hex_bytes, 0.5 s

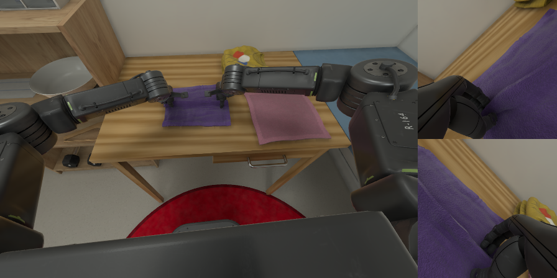R 46 470 483, -1 100 2, -15 -2 99, 30, tips 13 14 104, 18 56 106, 4 56 105, -11 54 102, -23 54 92. L -149 471 464, 0 100 3, 13 3 -99, 2, tips 15 -36 101, 17 -51 105, 4 -51 105, -10 -48 102, -23 -50 92. Base. Head -6 57. Camera 1264, 0 84 54, 100 0 0

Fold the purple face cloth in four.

800800800800800800DD77FE84B80380378A8048017A58008007A08017FE79E8017F98007F7800800800FFF7FF7E77EE80680C7F87FB8247FA80181A7FF7FF80C800800800800800800
